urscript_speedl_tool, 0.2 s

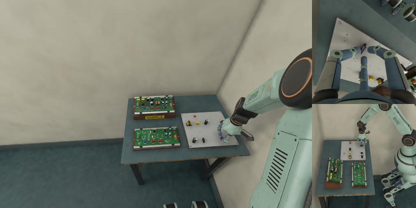R 388 647 352, 0 100 0, -100 0 -7, 21, tips 0 -18 146, 16 9 147, -16 9 146. Base. Camera 685, 0 73 69, 100 0 0

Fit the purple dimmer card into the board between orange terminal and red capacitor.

speedl(in_tool([0.000, -0.001, 0.043, 0.00, 0.00, 0.00]), a=5)
rq_move(217)
set_thumb([0.000, 0.000, 0.000])
set_index([0.000, 0.000, 0.000])
set_middle([0.000, 0.000, 0.000])
set_base([0.000, 0.000, 0.00])
